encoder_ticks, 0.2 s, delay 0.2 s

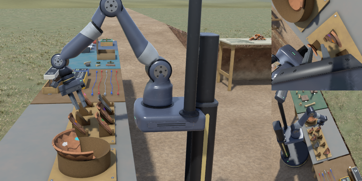R joints -3 42 89 11 72 -71, 429 57 160, -38 16 -91, 84 -34 -41, 30. Torso joints 571. Base. Camera 278 1383 623, -8 -96 -29, -100 8 0
2018,2521,3065,2172,2863,1244,30,571,0,0,2048

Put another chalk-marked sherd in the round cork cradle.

2118,2502,3112,2049,2864,1040,30,571,0,0,2048
